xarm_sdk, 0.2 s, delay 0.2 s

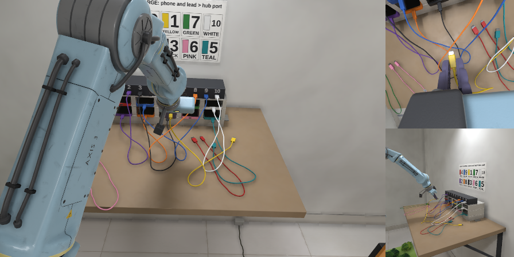R 670 66 167, 49 20 -85, 37 -93 -1, 11. Camera 15 -242 609, 78 27 -56, 36 -93 5
arm.set_servo_cartesian([670.4, 65.5, 167.1, -179.4, -32.2, 21.2])
arm.set_gripper_position(133)

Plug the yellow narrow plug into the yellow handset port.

arm.set_servo_cartesian([747.9, 118.0, 139.0, -179.6, -32.4, 21.2])
arm.set_gripper_position(0)
